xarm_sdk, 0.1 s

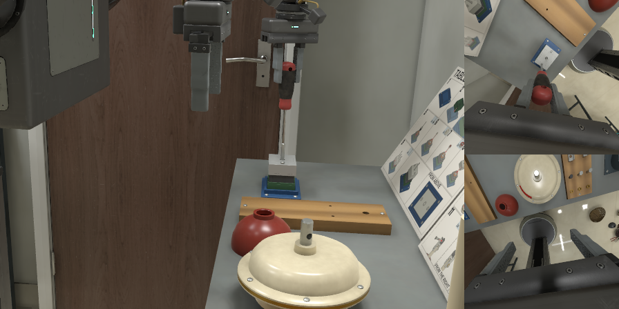R 362 -134 294, 0 0 -100, 0 -100 0, 110. L 463 343 246, 0 1 -100, -90 -43 0, 31. Base. Camera 475 -918 444, -9 95 -29, 99 11 4
right.set_servo_cartesian([361.8, -134.4, 293.9, -180.0, 0.0, 0.0])
right.set_gripper_position(850)
left.set_servo_cartesian([462.5, 343.0, 246.2, -179.9, 0.3, -64.4])
left.set_gripper_position(240)
base.move(0.0, 0.0, 0.0)

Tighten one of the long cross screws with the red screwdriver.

right.set_servo_cartesian([362.7, -134.1, 293.8, -180.0, 0.0, 0.0])
left.set_servo_cartesian([464.1, 343.6, 243.0, -180.2, -0.1, -93.9])
left.set_gripper_position(166)
